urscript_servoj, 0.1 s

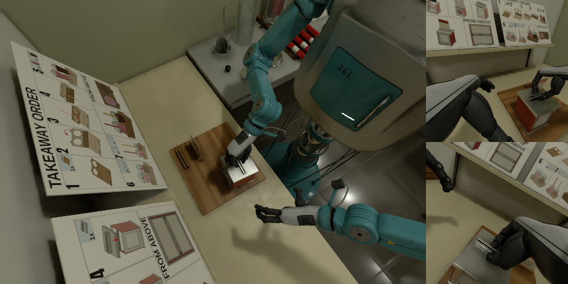R joints 24 21 -49 110 1 -79 68, 448 -70 154, 9 23 -97, 98 -17 5, 9, tips 16 32 124, 20 56 125, 4 56 124. L joints 77 52 -109 107 43 -13 88, 444 104 205, -14 -65 -75, -98 20 2, 96, tips 16 21 118, 21 -114 119, 4 -115 120. Torso joints 455. Base. Camera 671 111 883, -24 -37 -90, -81 58 -2
servoj([0.4268, 0.3643, -0.8596, 1.9261, 0.0146, -1.3720, 1.1884]) # right
rq_move(232) # right
set_thumb([0.016, 0.032, 0.124]) # right
set_index([0.020, 0.056, 0.125]) # right
set_middle([0.004, 0.056, 0.124]) # right
servoj([1.3498, 0.9137, -1.9039, 1.8688, 0.7579, -0.2298, 1.5320]) # left
rq_move(0) # left
set_thumb([0.016, 0.021, 0.118]) # left
set_index([0.021, -0.114, 0.119]) # left
set_middle([0.004, -0.115, 0.120]) # left
set_torso([0.455])
set_base([0.000, 0.000, 0.0000])

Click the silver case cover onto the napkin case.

servoj([0.4244, 0.3619, -0.8608, 1.9143, 0.0180, -1.3744, 1.1865]) # right
rq_move(255) # right
set_thumb([0.016, 0.046, 0.120]) # right
set_index([0.020, 0.047, 0.122]) # right
set_middle([0.004, 0.053, 0.123]) # right
servoj([1.3546, 0.9124, -1.9065, 1.8684, 0.7619, -0.2298, 1.5313]) # left
set_index([0.021, -0.115, 0.118]) # left
set_middle([0.004, -0.116, 0.120]) # left
set_base([0.000, 0.000, -0.0001])
